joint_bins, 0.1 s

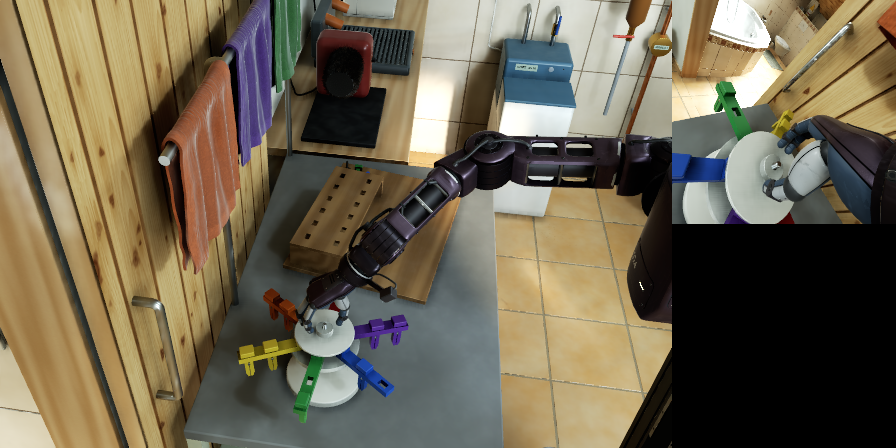R joints 85 9 -102 63 62 -47 47, 642 54 157, 4 -2 -100, 92 38 3, 43, tips 13 11 104, 20 67 105, 6 67 105, -9 34 53, -19 33 48. Torso joints 753. Base. Camera 509 866 1093, 11 -76 -65, -99 -16 2

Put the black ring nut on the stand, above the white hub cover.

132 129 130 131 130 124 127 136 128 128 128 128 128 128 128 128 128 128 128 128 128 128 128 128 128 128 128
